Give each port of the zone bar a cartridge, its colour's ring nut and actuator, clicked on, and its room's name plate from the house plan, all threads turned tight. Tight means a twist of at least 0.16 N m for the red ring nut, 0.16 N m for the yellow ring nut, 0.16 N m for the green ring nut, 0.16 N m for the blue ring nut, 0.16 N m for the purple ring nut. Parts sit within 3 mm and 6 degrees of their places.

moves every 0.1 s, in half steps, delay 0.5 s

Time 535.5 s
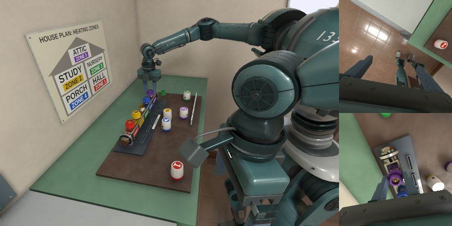C532 R479605460499600499586501449037e550531480 L530574293499600500494500600110e582488248

R501502498500614500500
R501502498500616500500e500494500
R501502498500614500500
R501502498500616500500
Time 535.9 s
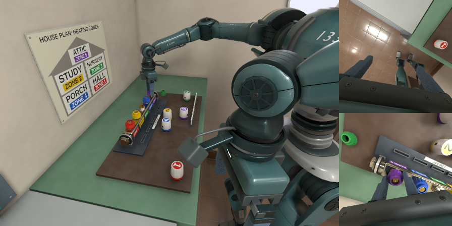C532 R479605461499600499520500402037e550530480 L530574293499600500494499600110e582488248

R501502498498616499500
R501500498498616499500
R501500498500616500500e498494499
R499500497500616500500
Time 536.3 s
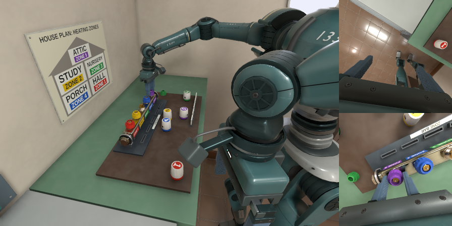C532 R479605461499600499442499418037e550530480 L530574293499600500494500600110e582488248

R499500497498614499500
R499500497498614499500
R499500497500614500500
R499500497500608500500e498492499
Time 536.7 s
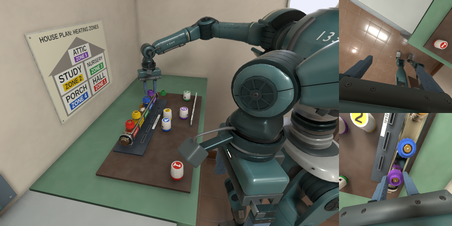C532 R479605461499600499401499488037e550529480 L530574293499600500494500600110e582488248

R499500497498568499500
R498500499498528499500
hold
hold
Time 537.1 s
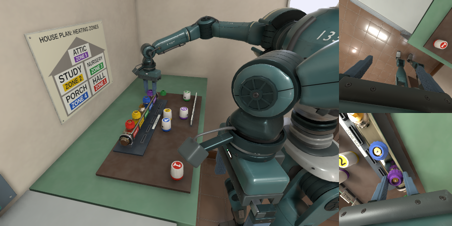C532 R480605461499600500424499565037e550529479 L530574293499600500494500600110e582487248

R498500499500500500510
R498500499500498500508
R500500500498498499500
hold
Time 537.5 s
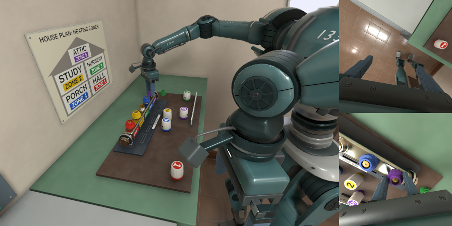C532 R480605461499600499447500585037e550528479 L530574293499600500494499600110e582487248

R502500501500492500500
R500500500500454500500
R500500500500412500500
R500500500500388500500
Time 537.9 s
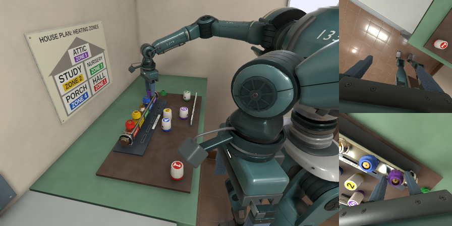C532 R479605460499600499447500584045e550528479 L530574293499600500494499600110e582487248

R500500500500384500500
R500500500500384500500
R500500500499384502500e499496502
R500500500499384502500
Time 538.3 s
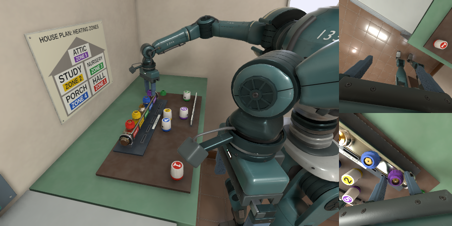C532 R479605460499600499423500564045e550529479 L530574293499600500494499600110e582487248

R500500500499384502500
R500500500502384501500
R500500500502386501500
R501500498500384500500
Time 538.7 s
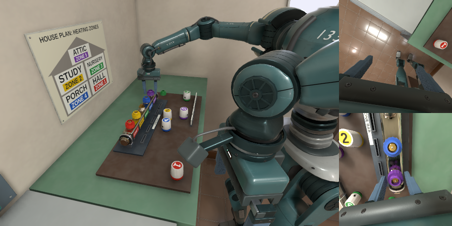C532 R479605460499600499401499486045e550529479 L530574293499600500494500600110e582487248

R502500501500386500500
R500500500500384500500
R500500500500382500500e502500501
R500500500500386500500
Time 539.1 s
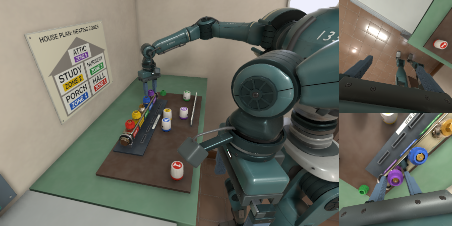C532 R479605460499600499444499417045e550530480 L530574293499600500494500600110e582487248

R500500500500384500500
R500500500500384500500
R499500502499384502500e503498503
R499500502499384502500
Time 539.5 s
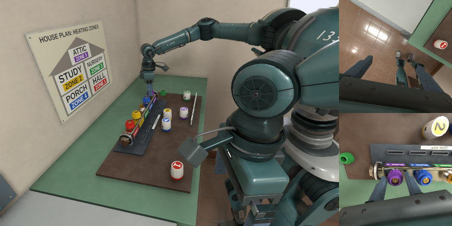C532 R480605460499600499523499403045e550531480 L530574293499600500494499600110e582487248

R500500500500386500500
R500500500500384500500
R500500500500384500500
R500500500500384500500
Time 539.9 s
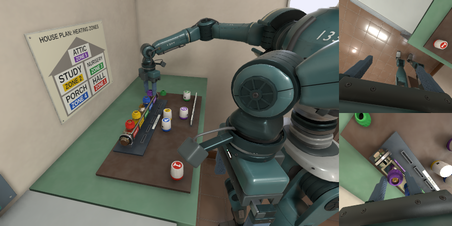C532 R479605460499600499588501453045e551531480 L530574293499600500494500600110e582488248

R500500500500384500500e497496497
R500500500500386500500 Le498498499
R498500499501386503500
R500502500502382501500e498502499
